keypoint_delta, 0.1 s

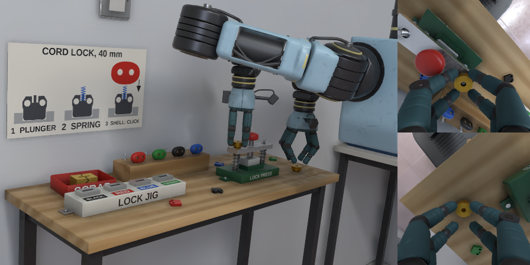R 310 319 1372, 0 100 0, -98 0 -17, 18, tips 19 -17 131, 19 17 131, -19 17 131, -19 -17 131. L 123 257 1246, 0 100 0, -6 0 -100, 14, tips 18 14 131, 19 -16 131, -19 -14 131, -19 14 131. Base. Camera 360, 2 19 98, 100 -9 0

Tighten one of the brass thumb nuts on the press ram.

R500500500505500501496500500t500500499i500501500m500500500r500500500 L501495502522499500476499497t500500500i500499500m500501500r500500500 B500500500
